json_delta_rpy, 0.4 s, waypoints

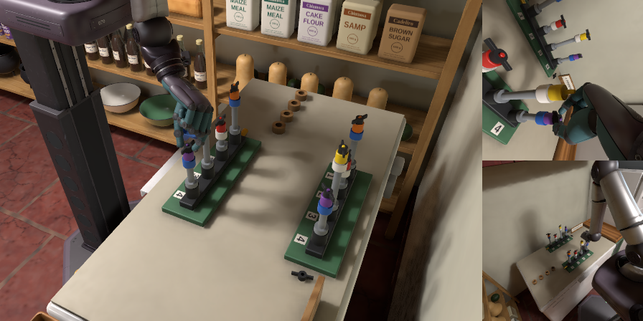R 448 -140 194, 7 -52 -85, 100 9 3, 9, tips 15 30 125, 16 63 126, 7 44 67, -10 42 60, -22 40 54. Base. Camera 870 -681 739, -36 66 -66, 88 48 0

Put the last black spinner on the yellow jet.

{"arm": {"position": {"x": 0.1, "y": -0.2, "z": -0.1}, "grip": 0.15, "thumb": {"thumb_x": 0.1, "thumb_y": -2.9, "thumb_z": 0.1}, "index": {"index_x": -1.0, "index_y": 3.5, "index_z": 0.1}, "middle": {"middle_x": -1.0, "middle_y": -0.1, "middle_z": 3.4}, "ring": {"ring_x": 0.1, "ring_y": -1.5, "ring_z": 4.7}, "little": {"little_x": 0.0, "little_y": 0.0, "little_z": 3.4}}, "base": {"forward": -0.2, "left": 0.0, "turn_left": 0.0}}
